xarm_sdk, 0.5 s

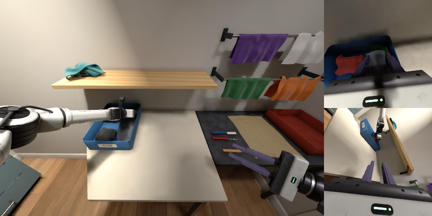R 388 -283 183, 67 72 -18, 50 -25 83, 29. L 762 227 67, 79 -3 -62, -4 -100 0, 64. Base. Head 0 38. Camera 156 0 576, 79 0 -61, 0 -100 0
right.set_servo_cartesian([387.9, -283.4, 182.7, 102.4, -31.7, 130.7])
right.set_gripper_position(194)
left.set_servo_cartesian([762.1, 226.9, 66.9, -179.8, -52.0, -2.7])
left.set_gripper_position(422)
base.move(0.0, 0.0, 0.0)
head.move(-0.1, 37.8)

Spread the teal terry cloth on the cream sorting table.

right.set_servo_cartesian([388.2, -283.4, 182.7, 102.5, -31.7, 130.7])
left.set_servo_cartesian([751.6, 226.8, 74.2, -179.7, -53.4, -3.4])
left.set_gripper_position(424)
